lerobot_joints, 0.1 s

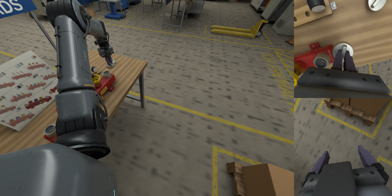R joints -29 18 -14 131 6 -72 16, 349 -220 688, 48 0 -88, 0 -100 0, 94. L joints -1 126 -79 68 -14 57 20, 88 860 952, 1 1 -100, 90 44 1, 11. Torso joints 306. Base. Head 75 52. Camera 180 73 1433, 16 60 -78, 96 -26 0
{"right_j1.pos": -28.9, "right_j2.pos": 18.0, "right_j3.pos": -13.7, "right_j4.pos": 130.8, "right_j5.pos": 6.2, "right_j6.pos": -71.5, "right_j7.pos": 16.5, "right_grip.pos": 100, "left_j1.pos": -0.7, "left_j2.pos": 125.9, "left_j3.pos": -79.2, "left_j4.pos": 67.7, "left_j5.pos": -14.4, "left_j6.pos": 57.3, "left_j7.pos": 20.1, "left_grip.pos": 12, "t1.pos": 306.3, "forward.pos": 0.0, "left.pos": 0.0, "turn_left.pos": 0.0, "pan.pos": 74.8, "tilt.pos": 51.6}

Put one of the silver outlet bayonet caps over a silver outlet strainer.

{"right_j1.pos": -28.9, "right_j2.pos": 18.0, "right_j3.pos": -13.7, "right_j4.pos": 130.8, "right_j5.pos": 6.2, "right_j6.pos": -71.5, "right_j7.pos": 16.5, "right_grip.pos": 100, "left_j1.pos": 3.7, "left_j2.pos": 129.6, "left_j3.pos": -78.0, "left_j4.pos": 72.7, "left_j5.pos": -23.1, "left_j6.pos": 55.8, "left_j7.pos": 32.9, "left_grip.pos": 0, "t1.pos": 306.3, "forward.pos": 0.0, "left.pos": -0.1, "turn_left.pos": 0.0, "pan.pos": 74.7, "tilt.pos": 51.6}
